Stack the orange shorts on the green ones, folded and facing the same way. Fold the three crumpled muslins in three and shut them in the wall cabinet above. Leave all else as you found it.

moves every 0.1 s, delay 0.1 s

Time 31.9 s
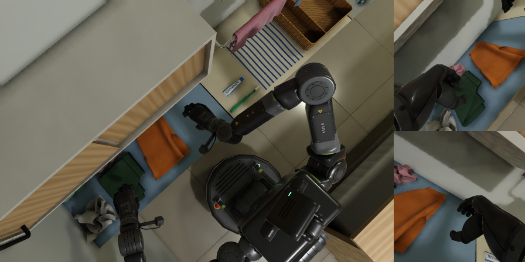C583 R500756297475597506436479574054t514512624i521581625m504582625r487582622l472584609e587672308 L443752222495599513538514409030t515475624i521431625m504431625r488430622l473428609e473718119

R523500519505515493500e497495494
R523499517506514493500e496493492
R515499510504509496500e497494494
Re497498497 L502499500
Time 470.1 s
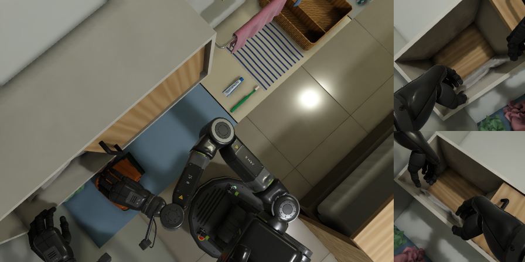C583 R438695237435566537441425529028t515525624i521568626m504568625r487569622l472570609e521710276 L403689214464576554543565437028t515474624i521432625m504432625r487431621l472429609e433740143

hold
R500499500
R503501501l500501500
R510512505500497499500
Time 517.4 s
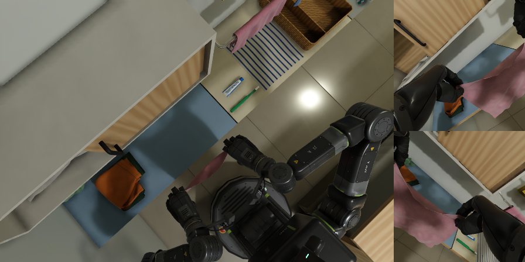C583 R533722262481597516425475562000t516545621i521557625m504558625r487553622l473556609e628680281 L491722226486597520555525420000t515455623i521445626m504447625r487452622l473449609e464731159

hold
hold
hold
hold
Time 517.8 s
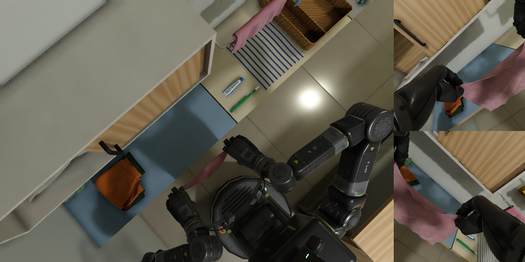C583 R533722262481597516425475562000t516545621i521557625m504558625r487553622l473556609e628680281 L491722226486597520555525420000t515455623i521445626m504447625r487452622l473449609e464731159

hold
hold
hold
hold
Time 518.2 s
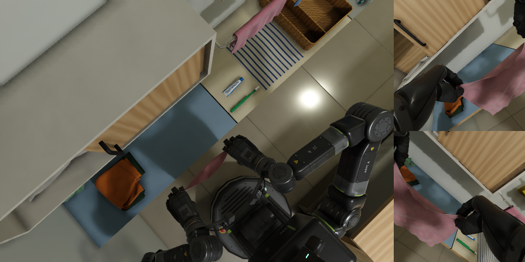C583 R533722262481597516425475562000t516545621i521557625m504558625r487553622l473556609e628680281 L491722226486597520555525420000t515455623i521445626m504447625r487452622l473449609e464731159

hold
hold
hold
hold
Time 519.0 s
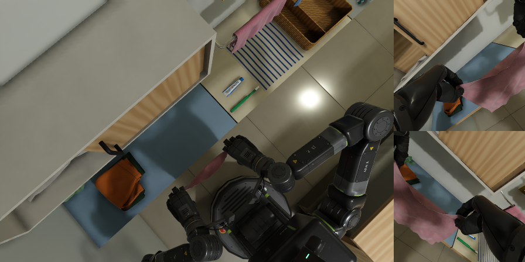C583 R533726262483597515425477562000t516545621i521557625m504558625r487553622l473556609e628681282 L492726226487597518555523420000t515455623i521445626m504447625r487452622l473449609e464731158

R502526500497500496500 L500526499496500497500t502488495i499510496m500504498e496499481
R498524502498500497500 L498524502497500498500t502490496m500503498e497499485
R495523506 L495523506498500498500t501491497i499509497m500503499e498506489
R490521511499500499500 L490520511l500501500
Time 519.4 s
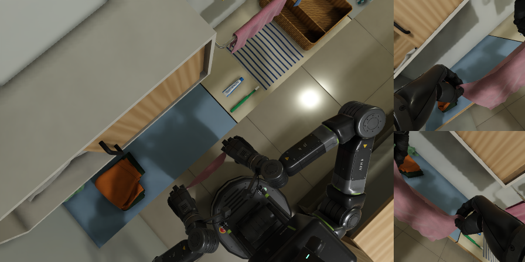C583 R533737263488599511424483563000t516545621i521557625m504558625r487553622l473556609e626685284 L491737226490599513556517419000t515455622i521445626m504448625r487452622l473449609e462730149

R487519515498500499500 L487519514499500499500
R486516516499500499500 L486516515499500499500
R486512516 L486512515i499510496
R487508515500500500500 L486509515
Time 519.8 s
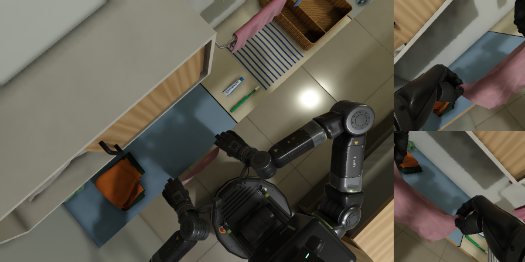C583 R527745269489599509424486563000t516545621i521557625m504558625r487553622l473556609e622690286 L486745232492599511556514419000t515455623i521445626m503448625r487452622l473450609e462735148

R486506516 L486507516
R485506517 L486505516
R485505517e490503500 L484505517
R485505517 L484505517
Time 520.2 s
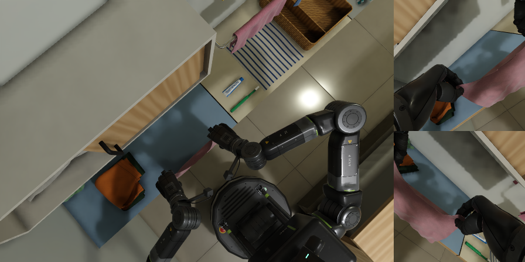C583 R521749277489599509424486563000t516545621i521557625m504558625r487553622l473556609e619694287 L479749240492599511556514419000t515455623i521445626m503448625r487452622l473450609e463737150

R485505516 L485506516e503506509
R486508516501500501500 L486508516501500501500t502488495i499511496m501504498e502510508
R486509516502500502500 L486509516502500502500t501491496i499510496m501503498
R486509515502500503500 L486509515503500502500
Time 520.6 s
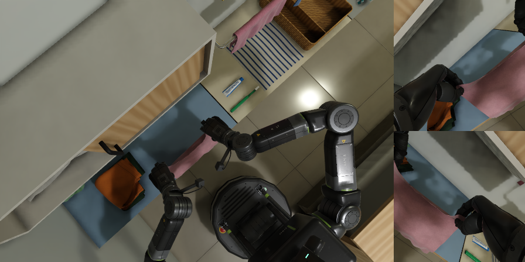C583 R514752284489599510424485563000t516545621i521557625m504558625r487553622l473556609e615696288 L472752247491599512556515419000t515455623i521445626m504448625r487452622l473450609e464739153

R487510515503500503500 L486510514504500502500
R487511515503500504500e492509501 L487510514504500503500m500503499
R487512514502500504500e492509501 L487511514503500503500
R488511514502500503500t501506498i500493498m501496499 L487512514503500502500
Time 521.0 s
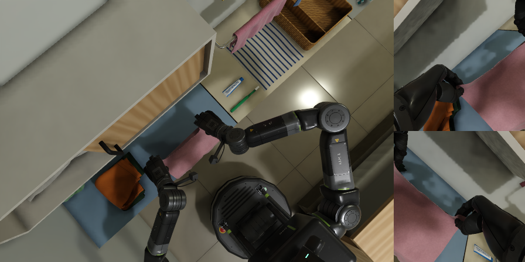C583 R508757291484598513425479562000t516545621i521557625m504558625r487553622l473556609e611700288 L466757254488598516555520419000t515455623i521445626m504448625r487452622l473450609e465742154

R489513513503501503500t500505498i500494498m501497499 L488513513504500502500
R489510512504500504500 L489510512505500503500
R490511511504500504500i499494498m500497499l500499500 L490511511505500504500i499509497
R491511511504500505500 L490511511505500504500
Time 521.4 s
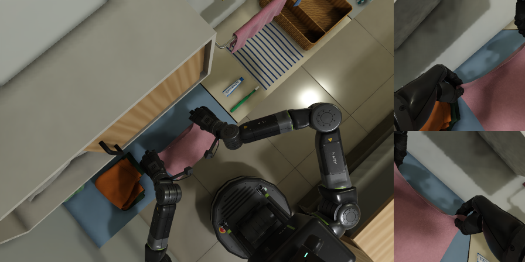C583 R503762297480596517426474561000t516545622i521557625m504558625r487553622l473556609e608705289 L460763260485596522555526420000t515455623i521445626m504448625r487452622l473450609e466746155

R491512511503500505500t500506498 L490512510505500503500
R491512511504500505500 L491512510505500503500
R491511510504500505500e494513500 L491512510505500504500
R492512509504500505500t500508497i500493497m500496498r500499500e495513500 L492512509505500504500
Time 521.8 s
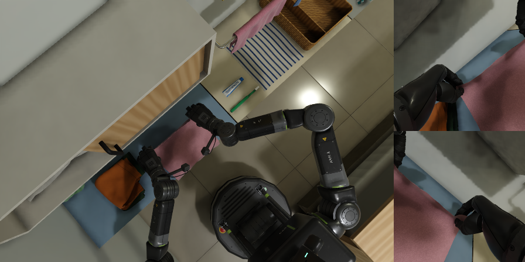C583 R498768302474594523428465560000t516544622i521557625m504558625r487553622l472555609e606711289 L456768265480594528553535422000t515456623i521445626m504448625r487452622l473450609e468750155

R493510508504500505500t500506498i500493498e496514500 L493510507505500503500
R496507505e497511500 L496507504503500502500
Re497502499
Rt500507498
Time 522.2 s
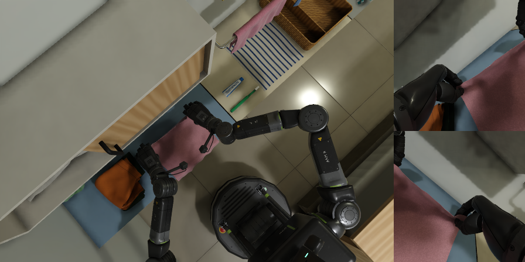C583 R495772305469591526430459558000t516544622i521557625m504557625r487552622l472555609e604716289 L453772268477591533552540424000t515456623i521445626m504448625r487452622l473450609e469753155

hold
Rl500499500
Ri499492497r500499500
R501499500t500507497
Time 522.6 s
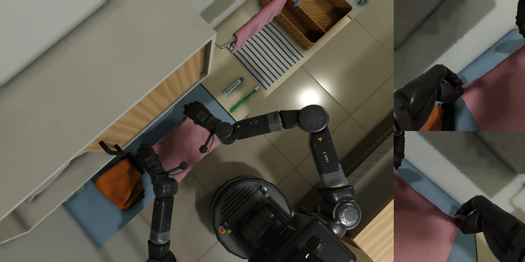C583 R495772305469591526430459558000t516545622i521557626m504557625r487552622l472554609e604715289 L453772268477591533552540424000t515456623i521445626m504448625r487452622l473450609e469753155

R501499501
hold
hold
hold
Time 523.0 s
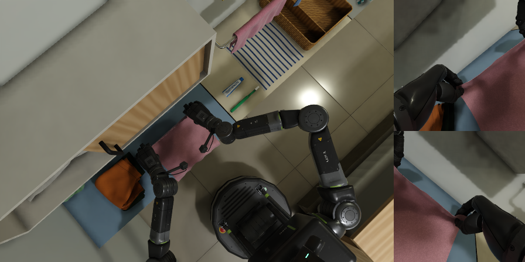C583 R495772305469591526430459558000t516545622i521557625m504557625r487552622l472554609e604715289 L453772268477591533552540424000t515456623i521445626m504448625r487452622l473450609e469753155

hold
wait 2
R499498501501500501500 L498499502501500501500
R497498503502500502500 L496499505502500502500
R496499503502500503500 L496499506503500502500
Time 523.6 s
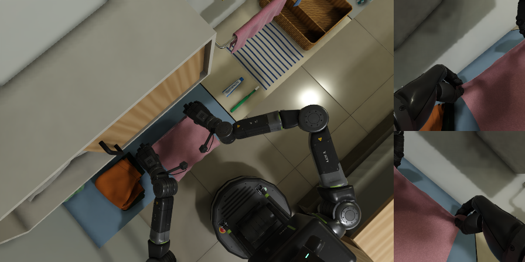C583 R495772306468591527430459558000t516545622i521557625m504557625r487552622l472554609e604716289 L453772268476591534551541425000t515456623i521445626m504448625r487452622l473450609e469753156

R497499503502500503500 L496498506503500502500
R497498503502500503500 L495498505503500502500
R497498503502500502500 L496498505503500501500
R498499502 L497499503502500501500
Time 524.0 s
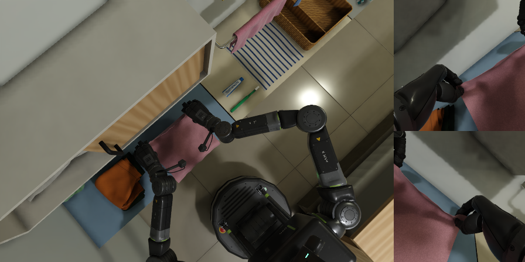C583 R493771308465589529432454557000t516545622i521557625m504557625r487552622l472554609e603718289 L450771271474589537550546426000t515456623i521446626m504448625r487452622l473450609e470754157

hold
hold
hold
hold
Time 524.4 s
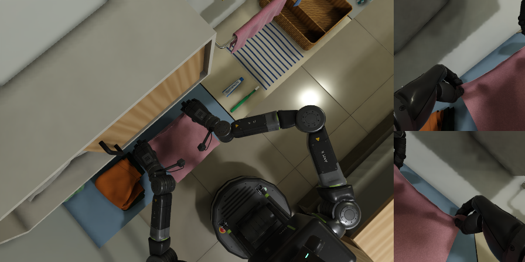C583 R492772308464588530432453556000t516545622i521557625m504557625r487552622l472554609e603718289 L449772272473588539550547427000t515456623i521446626m504448625r487452622l473450609e470754157

hold
R501498499
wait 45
R504497495501500502500 L505497495502500501500
R508496491503500504500 L509496490503500502500
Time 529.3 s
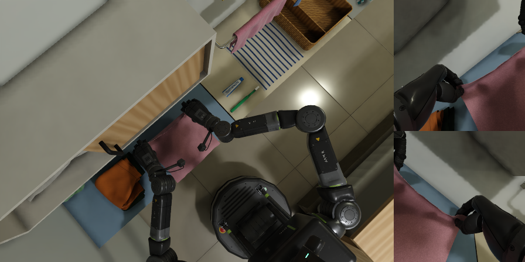C583 R492771308464588530432453556000t516545622i521557625m504557625r487552622l472554609e603718289 L449772272473588539550547427000t515456623i521446626m504448625r487452622l473450609e470754157

R511496490503500504500 L510496488504500503500
R511497490503500504500 L510496488504500503500e499505488
R511499489503500504500 L511499488504500503500e499505487
R511501488503500504500 L511501488504500503500
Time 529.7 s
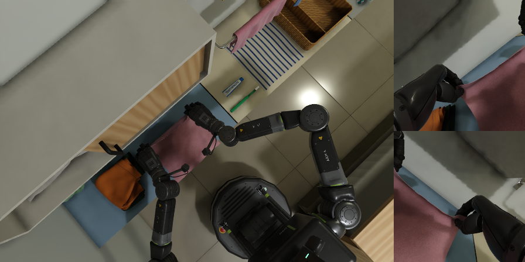C583 R496770304459585534435447554000t516545622i521557625m504557625r487552622l472554609e607720290 L453770268470585543548553430000t515456623i521446626m504448625r487452622l473450609e470757152

R511502489503500504500e506506501 L511503488504500503500
R511504488503500503500 L511503488504500502500
R511505488503500503500 L511504488504500502500
R511505489503500504500 L511505488504500503500
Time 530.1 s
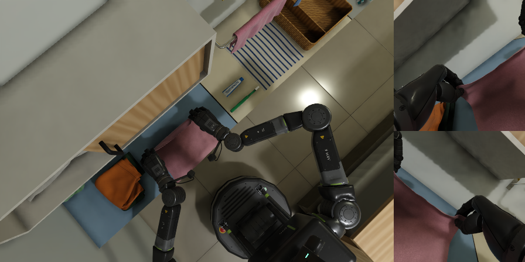C583 R500771300455581538438441552000t516544622i521557625m504557625r487552622l472554609e610723291 L457771263467581548546559433000t515456623i521446626m504448625r487452622l473450609e471760146

R511505489503500504500 L511506489503500503500
R510506489503500503500 L511506489503500502500
R510507489502500503500 L510506489503500502500
R510507490502500503500e503507500 L509508489503500502500
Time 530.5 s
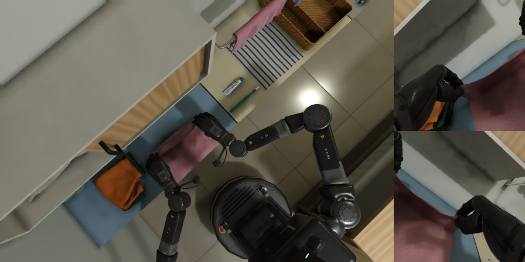C583 R504774295451577541441436549000t516544622i521557625m504557625r487552622l472554609e613728291 L462774259464577552543564436000t515456623i521446626m504448625r487452622l473450609e473765141

R509508490502500502500 L509508489503500502500
R508508491502500502500 L509508490503500502500
R508509492502500502500 L508508492503500502500
R507509493502500502500 L507508494502500502500
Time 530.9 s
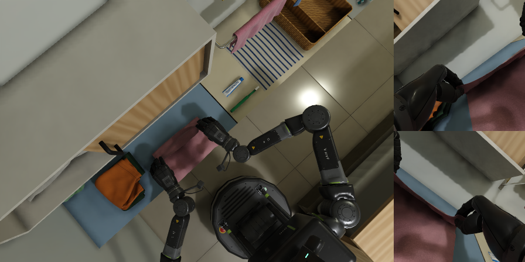C583 R508777291448574543443433547000t516544622i521557625m504557625r487552622l472554609e615732291 L465777254462574556542568439000t515456623i521446626m504449625r487452622l473450609e476769135

R505507495502500502500 L505508495e504504494
R504507495501500502500 L504507495501500501500e503503495
R503506497 L503506496502500501500e503503496
R502506497501500501500 L503506497
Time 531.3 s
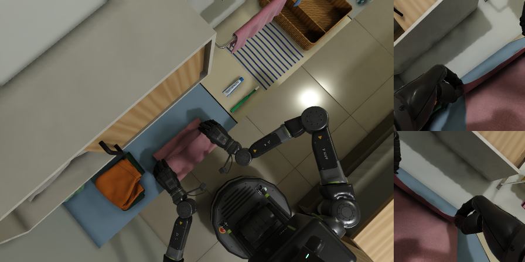C583 R510781289446571545445430545000t516544622i521557625m504557625r487552622l472554609e615736291 L467781252460572557540570441000t515456623i521446626m504449625r487452622l473450609e478772133

R501502499 L501503499
R501501499
hold
hold
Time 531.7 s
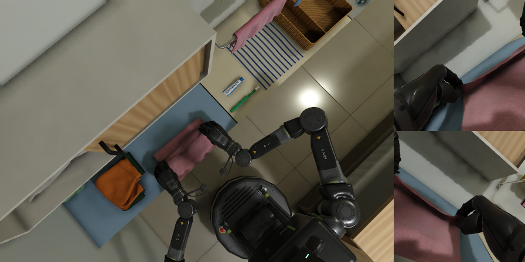C583 R510783289445570546446429545000t516544622i521557625m504557625r487552622l472554609e615737290 L468783252460571558540571442000t515456623i521446626m504449625r487452622l473450609e479773132

R499499501 L500499500
R497499503 L499499501
R496499504 L498499502
R497499505 L498499502
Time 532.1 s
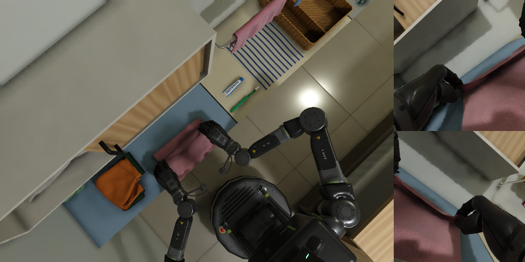C583 R510783289445570546446429545000t516544622i521557625m504557625r487552622l472554609e615737290 L467783252460571558540571441000t515456623i521446626m504449625r487452622l473450609e479773132

R497499504 L499499502
R497499503 L499499502
R498500503 L499500501501500501500
R498501503501500501500 L499501501502500502500
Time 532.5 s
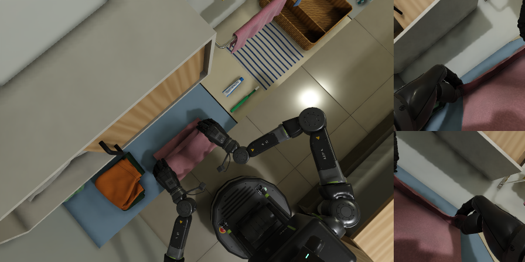C583 R508783291446570546446429545000t516544622i521557625m504557625r487552622l472554609e614737290 L466783253460571558540571442000t515456623i521446626m504449625r487452622l473450609e479773133

R498503503502500502500 L499503501
R498503502502500502500 L499503502502500501500
R499501501
hold
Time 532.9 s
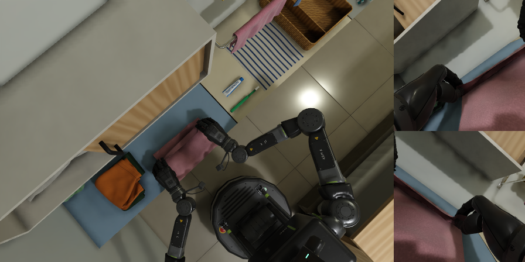C583 R507784293444568547447427543000t516544622i521557625m504557625r487552622l472554609e614739290 L466785254459568560538573443000t515456623i521446626m504449625r487452622l473450609e480774133

hold
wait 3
R500493500499500499500e499492502 L500492500499500499500
R500486500498500498500e499486503 L499486501497500498500
R499483501497500497500 L498483501496500498500
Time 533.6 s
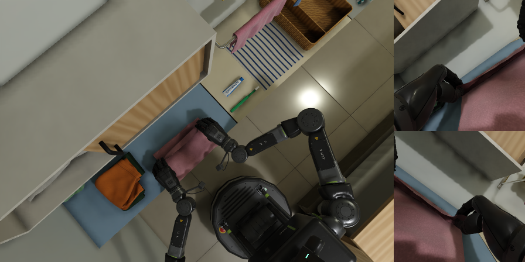C583 R507784293444569547447427544000t516544622i521557625m504557625r487552622l472554609e613738290 L466784254459569560539572443000t515456623i521446626m504449625r487452622l473450609e479774133

R499484502497500496500 L499484502496500498500
R498485503497500496500 L498484504496500498500
R497485504497500497500 L496485505496500497500
R495485505497500497500 L494486506496500497500
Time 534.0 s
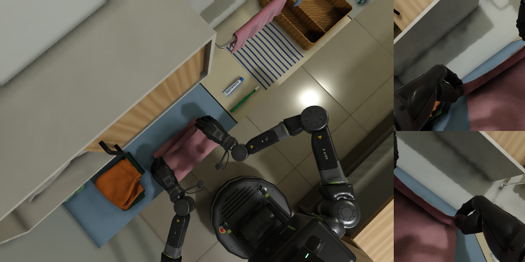C583 R506777294448574544443432547000t516544622i521557625m504557625r487552622l472554609e614732291 L465777255461573556541568439000t515456623i521446626m504449625r487452622l473450609e476769136

R494486507497500496500 L493486508497500497500
R492490508497500496500 L493490508497500497500
R492493509497500497500e493489499 L492493509497500498500
R491496510498500497500e492490499 L491496510497500498500
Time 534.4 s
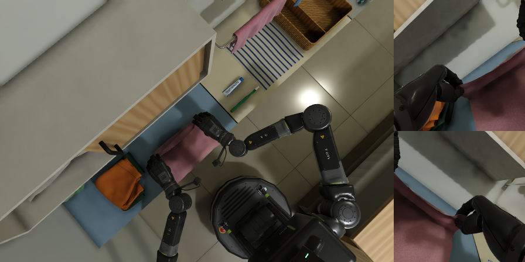C583 R504773296452578540440437549000t516544622i521557625m504557625r487552622l472554609e613727291 L462773258464577552544563436000t515456623i521446626m504449625r487452622l473450609e473765141

R490497511498500498500e491493499 L490497511497500498500
R491499510498500498500 L491498510497500498500
R493498509498500498500 L493497508498500499500e497491510
L496498504
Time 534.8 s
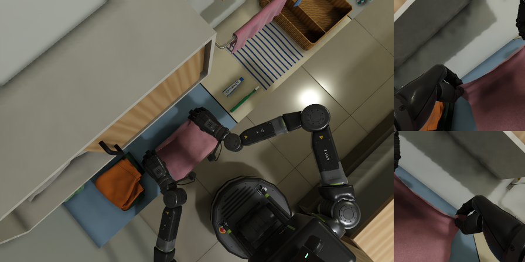C583 R499772301455581537438442552000t516544622i521557625m504557625r487552622l472554609e609724291 L457772263467581548546558433000t515456623i521446626m504448625r487452622l473450609e471762146

R501499500501500501500 L500500499501500501500
R505504495503500502500 L505503495503500502500
R508505492503500504500 L508505491504500503500
R509506490503500505500 L509507490505500503500
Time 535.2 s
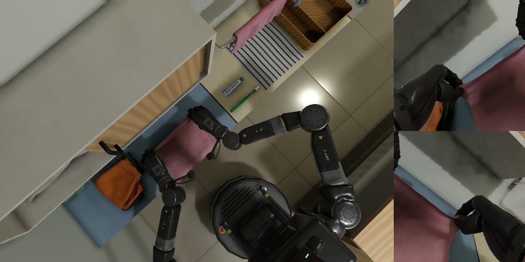C583 R499773302455581538438441551000t516544622i521557625m504557625r487552622l472554609e609724291 L457773263466581549545559433000t515456623i521446626m504448625r487452622l473450609e471761146

R509507490504500505500 L510507489505500503500
R509508491504500504500 L509508490504500503500
R508509492503500503500 L508509491504500503500
R508509492503501503500 L508509492504500503500
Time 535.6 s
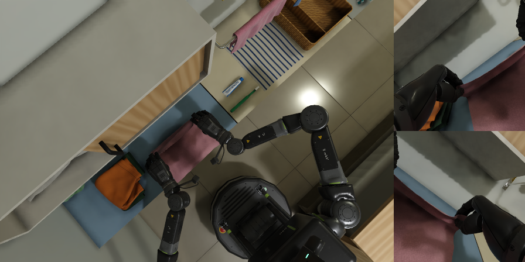C583 R502776298450575542442434548000t516544622i521557625m504557625r487552622l472554609e612730291 L461776259463576554543565437000t515456623i521446626m504449625r487452622l473450609e474766140

R507509492503500504500e501510499 L507509492504500503500
R506509493502500504500 L507509493503500502500
R506508494502500503500 L507508493502500502500
R506507494502500502500 L506506494502500502500
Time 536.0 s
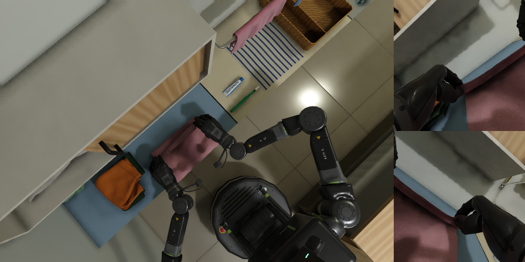C583 R504779295446572545445430546000t516544622i521557625m504557625r487552622l472554609e613735290 L463780257460572558540570441000t515456623i521446626m504449625r487452622l473450609e477771136

R505507495 L504507495502500501500
R504506496501500501500 L504507495502500501500
R503505496501500502500 L503505496e503503496
R502503497 L503503498501500501500e501500499
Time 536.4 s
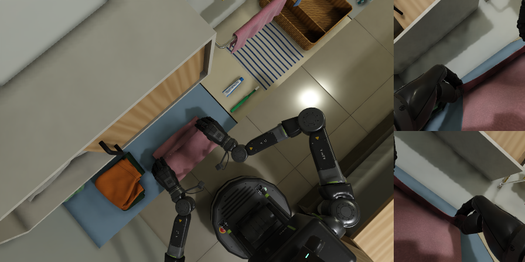C583 R506783293445569547447428544000t516544622i521557625m504557625r487552622l472554609e614738290 L465783254459569560539573443000t515456623i521446626m504449625r487452622l473450609e480774133

L501500499
hold
hold
hold
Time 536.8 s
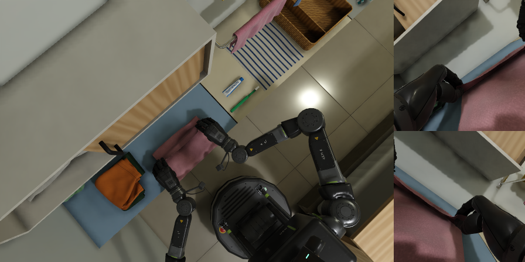C583 R507784293444568547448427544000t516544622i521557625m504557625r487552622l472554609e614739290 L466784254458568560538573444000t515456623i521446626m504449625r487452622l473450609e480774133

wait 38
R501498499500500499500 L501498499499500499500
R501497499499500498500t500505498i500494498m500497499r500501500l500501500 L501497499t501492497i499507497m500501499r500499500l500499500
R501496499499500498500t500498500i500498499m500499500r500505500l500505500 L501495499498500499500t501501500i500501499m500496500r500494500l499495500
R502495498498500498500t499491502i500502500m500502500r500507500l499507500 L502496499498500498500t500505501i500499499r500493500l500494500
R502495498t499487502i500506500m500506500r501507499l500508500 L503496499498500498500t500513502i500493500m500490501r501492500l500488500
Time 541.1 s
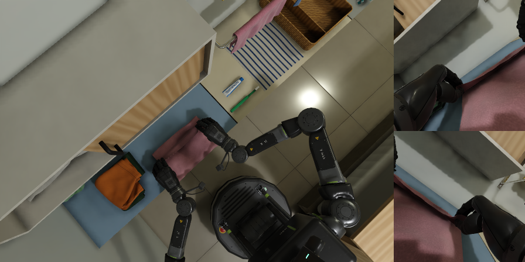C583 R507784292445570546446428544000t516544622i521557625m504557625r487552622l472554609e614738290 L466784254459569560539572443000t515456623i521445626m504448625r487451622l473449609e479773133

R503496497499500498500t499491502i500504501m500503501r500505500l500505500 L504496498498500499500t501509502i500497500m500496501r500495500l500494500
R505496494499500498500t500491500i500507500m500506500r500508500l501507500 L505495496498500499500t500509500i500493500m500493500r500492500l500492500
R507495492498500498500t500497500i500502500m500502500r500504500l500503500 L507495493498500499500t500502500i500498500m500499500r500495500l500497500
R509495490t500494500i500506500m500506500r500507500l500507500e503494502 L509495491498500499500t500506500i500493500m500494500r500492500l500493500
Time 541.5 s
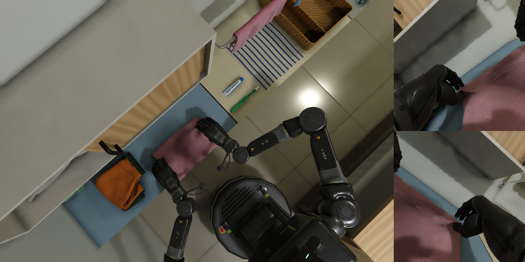C583 R508782291447572544444431546016t515531624i521562626m504562626r487562622l472564609e615737290 L467783253461572557541569440013t515467625i521440625m504440625r488441622l472438609e478772133

R511495488499500499500t500498500i500502500m500502500r500503500l500503500 L510495489498499499500t500502500i500498500m500498500r500497500l500497500
R513494486499500499500t500495500i500506500m500506500r500506500l500506500 L512494488499500499500t500507500i500493500m500493500r500493500l500493500
R514494485499500499500t500498500i500502500m500502500r500502500l500501500 L513494486499500499500t500502500i500499500m500498500r500498500l500498500
R516494484499500499500t500495500i500505500m500505500r500505500l500505500 L514494485t500506500i500494500m500494500r500494500l500494500
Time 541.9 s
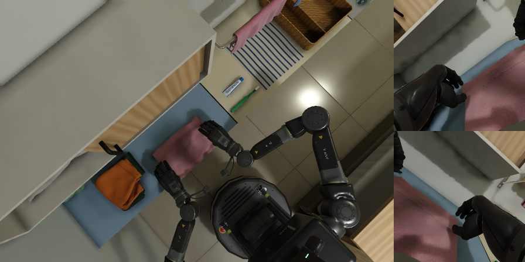C583 R512780286448574543443433547025t515527624i521567625m504567625r488568622l472570609e617735291 L471781248462574555542567439023t515472624i521434625m504434625r488434622l473432609e478772131

R517494483t500497500i500502500m500502500r500502500l500502500e506498501 L516494484t500502500i500498500m500498500r500498500l500498500
R517496483t500495500i500504500m500504500r500504500l500505500e504498501 L516496484499500499500t500506500i500494500m500494500r500494500l500495500e499497491
R517498483499500499500t500498500i500502500m500502500r500502500l500502500 L516498484t500502500i500498500m500498500r500499500l500499500
R518500482t500496500i500504500m500503500r500503500l500503500 L516499483t500504500i500496500m500496500r500496500l500496500
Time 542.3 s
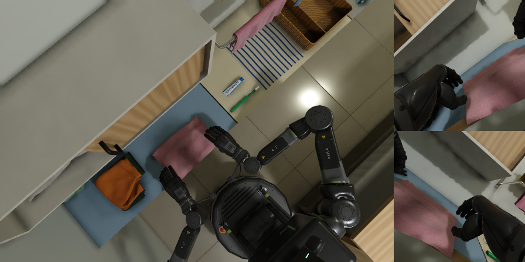C583 R519779279449575542442434548035t515522624i521571625m504572625r487572622l472574609e619734291 L478779242463575554543566438033t515477624i521429625m504429625r488428622l473427610e478771127

R518501482t500498500i500502500 L517501482499500500500t500502500i500498500m500498500r500498500l500498500
R515502485500500499500t500497500i500503500m500503500r500503500l500503500 L514502485t500504500i500496500m500496500r500496500l500496500
R510504489e500502500 L510504490499500499500
R506509494 L505508495
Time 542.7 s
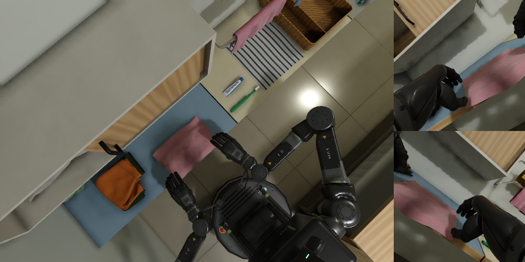C583 R526779272450576542442435548041t515519624i521575625m504575625r487576622l472578610e622737291 L484780235463576553543565437041t515481624i521425625m504425625r488425622l473423610e479772122

R502512497 L502512498
R500514499 L501514500
R500514499i500499500m500499500r500499500 L500514500t501500500i500501500m500501500r500501500
R500513500 L500513501
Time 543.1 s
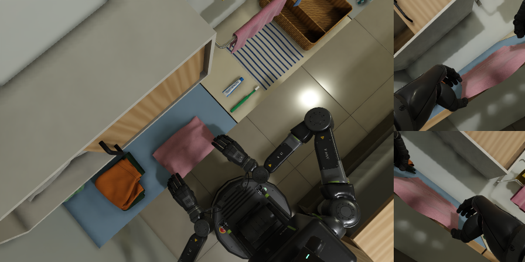C583 R528784270450576542441435548044t514518624i521576625m504576625r487577622l472579610e621740290 L485784234463577553544564437044t514483624i521423625m504423625r488423622l473421610e481774120

R499510501t501501500l500499500 L499510501t500499500l500501500e500501500
R499508501e497501500 L499508502
R499506502 L498505502
R499502501
